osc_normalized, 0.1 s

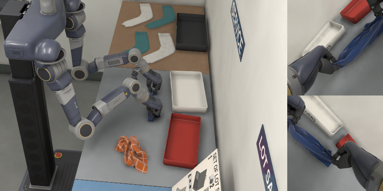R 510 -25 843, 1 0 -100, 97 24 1, 0, tips 9 39 124, 19 48 125, 6 45 62, -10 43 56, -22 42 51. L 503 184 817, 2 0 -100, -98 17 -2, 0, tips 15 -36 125, 17 -51 125, 6 -45 63, -10 -43 56, -22 -42 51. Base. Camera 508 -1518 2175, -3 78 -63, 100 7 4

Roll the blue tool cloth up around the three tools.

[0.000, 0.000, 0.000, 0.000, 0.000, 0.000, 1.00, 0.000, 0.000, 0.000, 0.000, 0.000, 0.000, 0.000, 0.000, 0.000, 0.000, 0.000, 0.000, 0.000, 0.000, 0.000, 0.000, 0.000, 0.000, 0.000, 0.000, 0.000, 1.00, 0.000, 0.000, 0.000, 0.000, 0.000, 0.000, 0.000, 0.000, 0.000, 0.000, 0.000, 0.000, 0.000, 0.000, 0.000, 0.000, 0.000, 0.000]
